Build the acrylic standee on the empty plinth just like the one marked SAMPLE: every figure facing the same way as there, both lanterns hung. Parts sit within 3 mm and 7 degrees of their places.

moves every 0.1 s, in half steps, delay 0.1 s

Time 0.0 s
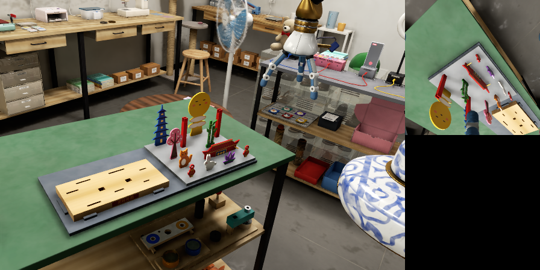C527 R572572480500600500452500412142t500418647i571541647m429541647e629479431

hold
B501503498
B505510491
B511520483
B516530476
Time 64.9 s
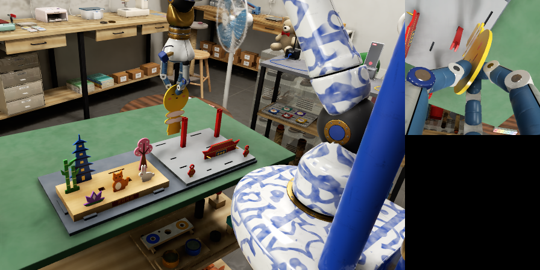C527 R488584481500600500437500578000t500491646i505504646m495504645e540493427

R435498422
R435500422
R437502422
R439504422
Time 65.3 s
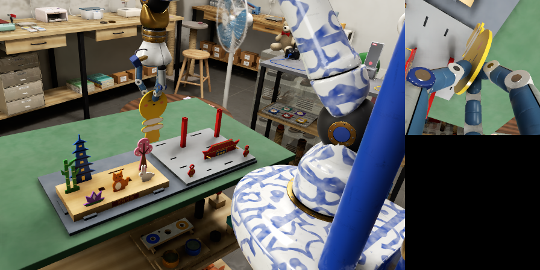C527 R474584464500600500437500578000t500491646i505504646m495504645e535492420

R441508420
R443510420
R447512422
R455516430
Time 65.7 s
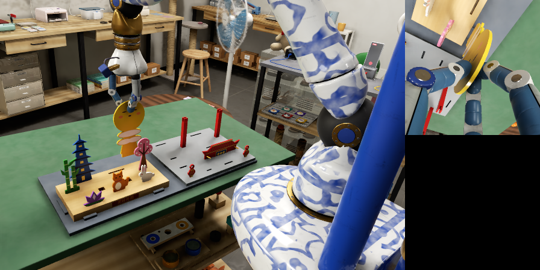C527 R461586447500600500437500578000t500491646i505504646m495504645e529494414

R472520454
R488520478
R498512492
R500504498
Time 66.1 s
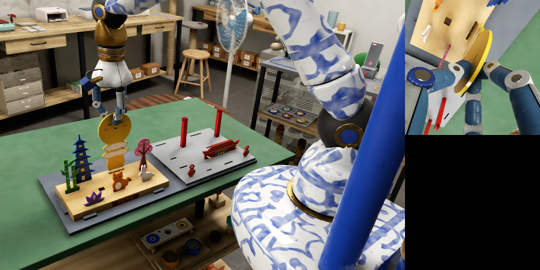C527 R456590438500600500437500578000t500491646i505504646m495504645e525496411

hold
hold
hold
R500500502498500498500
R500500504496500496500
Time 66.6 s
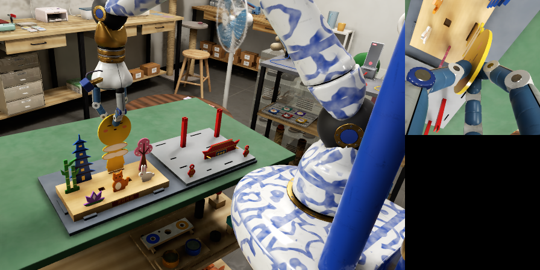C527 R456590438500600500437500578000t500491646i505504646m495504645e525496411

R500502502
R502506500
R502508500
R500510500
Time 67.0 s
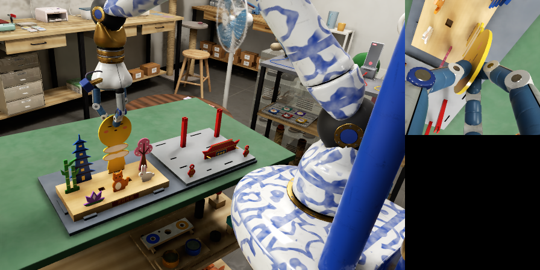C527 R456591438501600498437503578000t500491646i505504646m495504645e524497412

R500510500
R500510500
R502510500
R502510500
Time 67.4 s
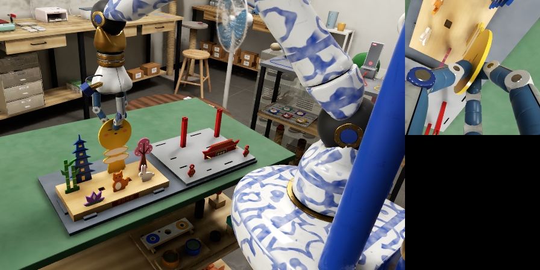C527 R456594438502600498437503578000t500491646i505504646m495504645e523498412

hold
R500498500
hold
hold
R500500500
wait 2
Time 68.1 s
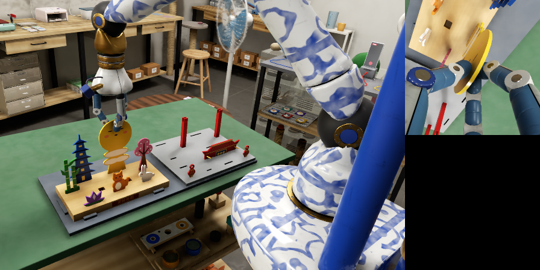C527 R456594438501600498437503578000t500490646i505504646m495505645e523498412

Rt500520487i477485480m523485481
Rt500508496i490494494m510494494
Rt500499500i501500500m499500500
Rt500499500i501501500m499501500
Rt500499500i501501500m499501500
Rt500499499i501501499m499501499
Rt500497499i502501499m498501499
hold
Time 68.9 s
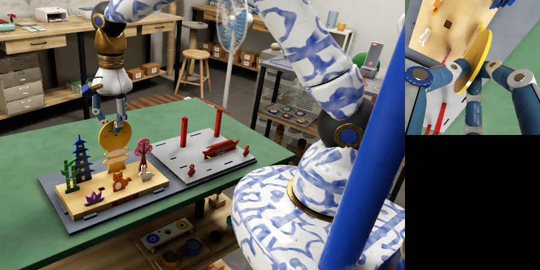C527 R456594438502600498437503578005t500488646i507506646m492506646e523498412

hold
Rt500500501i504501501m497500501
R500496500t500498501i506502501m495502502
R500480500t500492501i511505501m490505502
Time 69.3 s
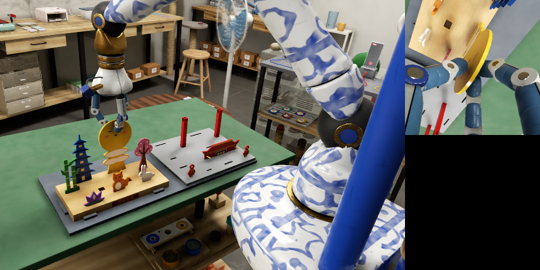C527 R456594438502600498437503578010t500485646i510507646m490507645e523498412

R500462502t500491500m490505501
R508456508i507503500
R518462518
R538478538
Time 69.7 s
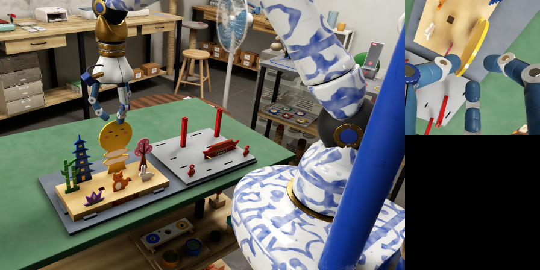C527 R457587440501600498437502578030t500476646i520512646m480512647e525496412

R558496560
R569506571
R573514573502502500500
R573520571
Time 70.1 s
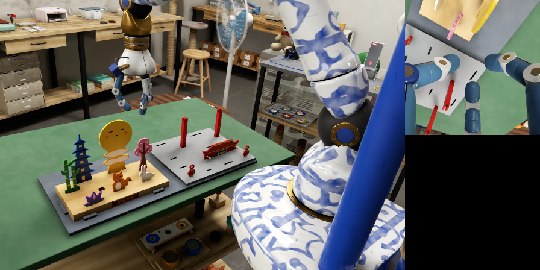C527 R470586453501600498437502578032t500476646i520512646m479512647e532493415

R573522573502500500500
R573524573
R571528571
R569534569502500502500
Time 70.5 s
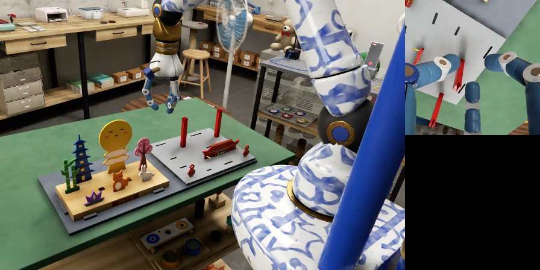C527 R486591469501600499437501578032t500476646i521512646m479512647e538491421

R564538566
R548536548
R526532528
R512520512
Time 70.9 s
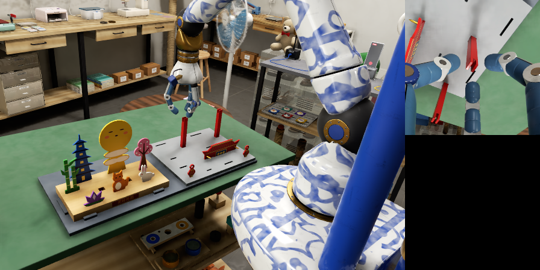C527 R498600481500600500437500578032t500476646i521512646m479512647e541493428

hold
hold
hold
R498512500
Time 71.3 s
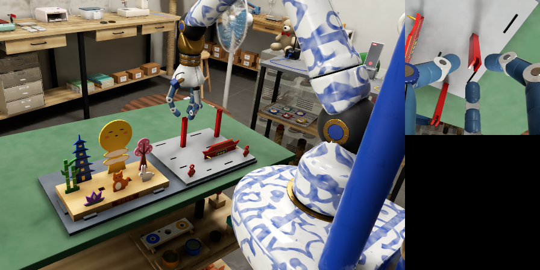C527 R499601482500600500437500578032t500476646i521512646m479512647e541494429

R498524500
R500528500
R500524500
R500514500
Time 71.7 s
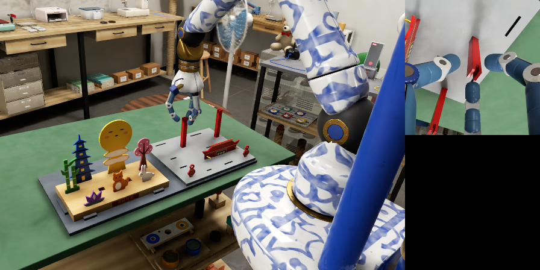C527 R498606482500600500437500578032t500476646i521512646m479512647e539495431

hold
hold
Rt500502500i498499500m502498500
R500500500t500505500i496498500m504497500
Rm504497500
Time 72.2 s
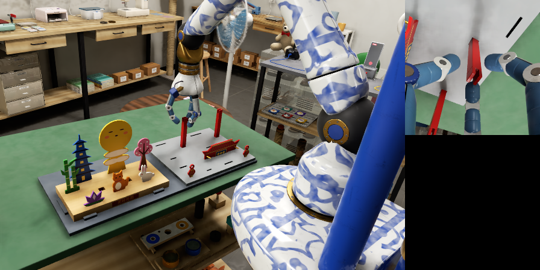C527 R498607482500600500437500578031t500476646i520512646m479512647e539496431

Rt500505500i496498500m505498500
Rt500505500i496498500m505498500
Ri496498500m505498500
Rt500505500i496498500m505497500
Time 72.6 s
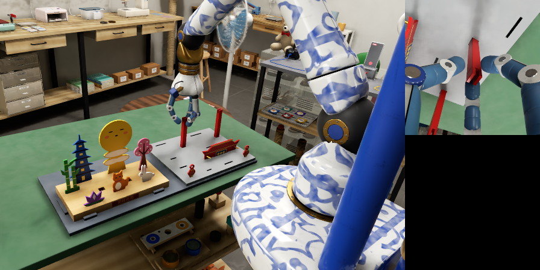C527 R498607482500600500437500578020t500483646i516509646m485509647e539496431

Rt500505500i496497500m505497500
Ri501500500m500500499
Rt500505500i500501499
Rt500502499i494498498m506497497
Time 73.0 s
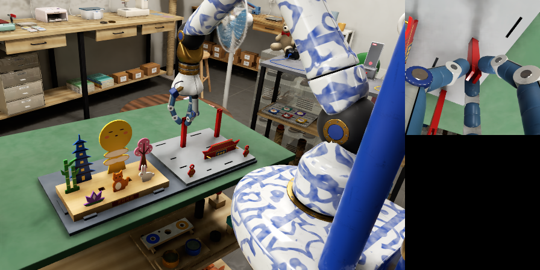C527 R498607482500600500437500578013t500488647i514507647m487507648e539496431

Rt500504497i489494495m511494495
Rt500506496i486492493m515492493
hold
R500496500i487495494m513495494
